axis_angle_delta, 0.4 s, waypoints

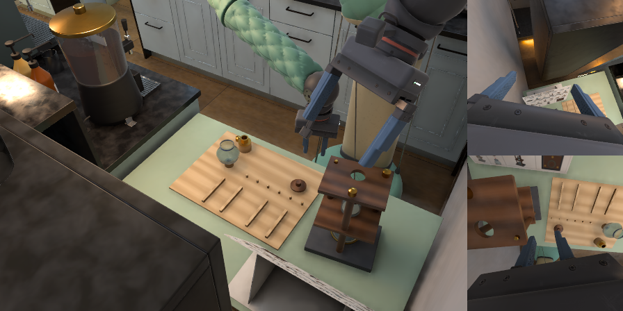R 783 104 339, 1 0 -100, 34 -94 0, 38. L 1132 298 772, 56 -20 -81, -40 -91 -6, 110. Camera 1534 449 1164, -53 -46 -72, -60 80 -7

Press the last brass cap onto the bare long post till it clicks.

right position: -3.9 -9.4 -2.4; rotation: -0.16 0.11 0.98 3.3
left position: -0.1 -0.1 0.1; rotation: 0.36 -0.92 0.15 0.1
